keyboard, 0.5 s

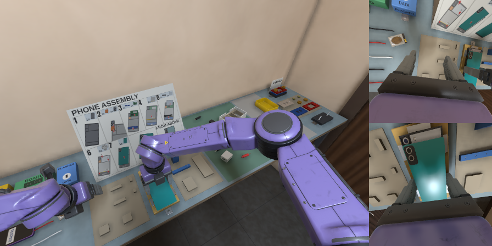R -97 614 339, 0 100 0, 88 0 47, 75. L -309 541 261, -8 87 48, 89 -15 43, 70. Base. Camera 1450, 0 66 75, 100 0 0

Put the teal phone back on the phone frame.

R> a6 f1 w9 x2
